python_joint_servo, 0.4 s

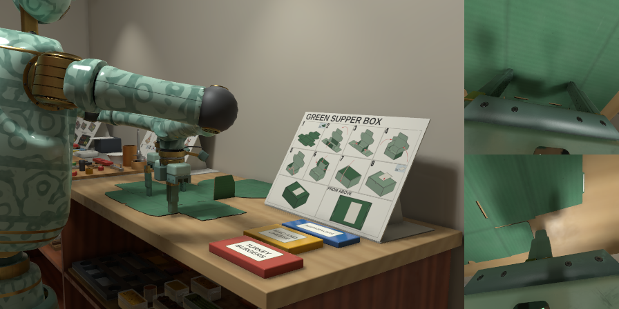R joints 88 46 -100 126 101 -96 114, 380 -168 24, 0 1 -100, -4 -100 -1, 0. L joints 86 22 -92 89 107 -99 7, 506 78 15, 0 0 -100, -100 3 0, 110. Torso joints 267. Base. Camera -249 -1223 327, 61 78 -13, 79 -62 0
right.servo_j([1.537, 0.803, -1.739, 2.199, 1.761, -1.671, 1.984])
right.gripper.move(0.000)
left.servo_j([1.495, 0.385, -1.603, 1.558, 1.861, -1.734, 0.123])
left.gripper.move(0.110)
torso.move(0.267)
base.move(0.000, 0.000, 0.000)

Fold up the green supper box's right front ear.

right.servo_j([1.497, 0.792, -1.751, 2.176, 1.711, -1.650, 1.972])
left.servo_j([1.477, 0.381, -1.606, 1.551, 1.834, -1.717, 0.112])
torso.move(0.266)
